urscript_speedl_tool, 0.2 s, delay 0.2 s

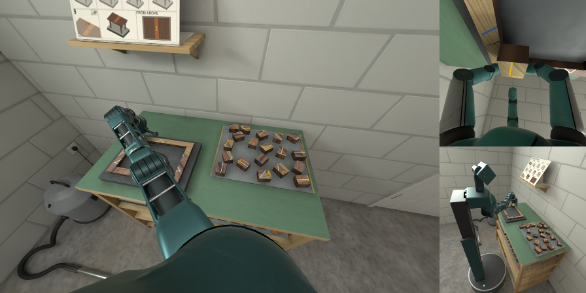R -439 534 526, -50 84 20, -58 -16 -80, 54, tips 0 -33 152, 29 17 153, -34 20 152. Base. Camera 631, 0 76 66, 100 0 0

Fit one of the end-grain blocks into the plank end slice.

speedl(in_tool([0.012, -0.007, 0.028, 0.00, 0.00, 0.00]), a=5)
rq_move(188)
set_thumb([0.000, 0.000, 0.000])
set_index([0.000, 0.000, 0.000])
set_middle([0.000, 0.000, 0.000])
set_base([0.000, 0.000, 0.00])
